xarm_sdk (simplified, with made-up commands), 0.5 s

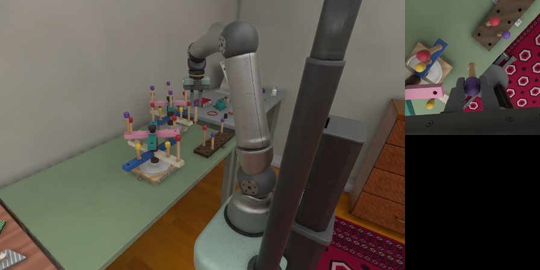R 430 -241 291, -1 0 -100, -71 -70 0, 21. Base. Camera -98 526 618, 48 -75 -46, -83 -55 4
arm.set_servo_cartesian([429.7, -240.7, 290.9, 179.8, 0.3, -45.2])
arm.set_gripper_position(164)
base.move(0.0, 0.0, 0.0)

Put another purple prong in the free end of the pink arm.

arm.set_servo_cartesian([450.9, -136.1, 314.2, 179.9, 0.5, -45.2])
arm.set_gripper_position(4)
base.move(0.0, 0.1, 0.0)
